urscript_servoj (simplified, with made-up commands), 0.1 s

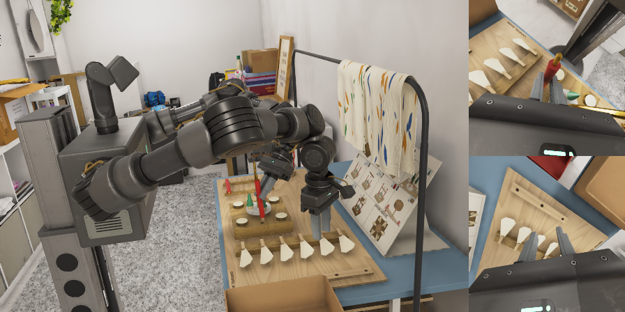R joints 119 25 -124 86 -71 27 12, 589 -263 881, 0 0 -100, -70 -71 0, 37. L joints 106 5 -113 74 -57 65 22, 471 -10 886, -61 -35 -71, -50 86 0, 13. Torso joints 571. Base. Camera 349 -1137 1407, 5 95 -32, 99 -8 -11
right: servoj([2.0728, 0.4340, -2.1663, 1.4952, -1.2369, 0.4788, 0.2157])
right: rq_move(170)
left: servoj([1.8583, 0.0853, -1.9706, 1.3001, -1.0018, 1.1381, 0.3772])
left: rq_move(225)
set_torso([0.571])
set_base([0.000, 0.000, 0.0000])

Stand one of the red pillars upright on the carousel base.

left: servoj([1.8528, 0.0881, -1.9640, 1.3102, -1.0028, 1.1178, 0.3890])
left: rq_move(236)
set_base([0.000, 0.000, 0.0003])
